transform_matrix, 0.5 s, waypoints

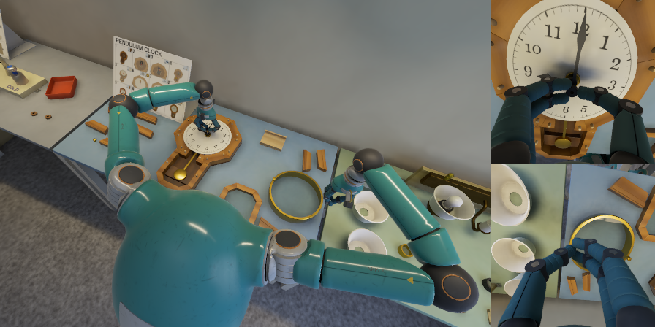R 348 -349 200, 0 1 -100, -18 98 1, 0, tips 0 -4 145, 12 6 146, -12 4 147. L 544 246 78, 0 0 -100, 5 -100 0, 8, tips 0 14 129, 12 -10 131, -12 -12 131. Base. Camera -109 -154 907, 55 16 -82, 38 -92 7
right matrix: -0.983 -0.183 0.000 0.348 -0.183 0.983 0.006 -0.349 -0.001 0.006 -1.000 0.200; gripper: 0.000; thumb: 0.000 -0.004 0.145; index: 0.012 0.006 0.146; middle: -0.012 0.004 0.147
left matrix: 0.999 0.047 0.001 0.544 0.047 -0.999 0.003 0.246 0.002 -0.003 -1.000 0.078; gripper: 0.008; thumb: 0.000 0.014 0.129; index: 0.012 -0.010 0.131; middle: -0.012 -0.012 0.131
base: 0.000 0.000 0.000

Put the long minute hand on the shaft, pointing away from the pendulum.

right thumb: 0.000 -0.002 0.145; index: 0.012 0.006 0.145; middle: -0.012 0.002 0.146
left matrix: 0.999 0.047 0.002 0.545 0.047 -0.999 0.003 0.246 0.002 -0.003 -1.000 0.072; gripper: 0.006; thumb: 0.000 0.013 0.129; middle: -0.012 -0.010 0.129
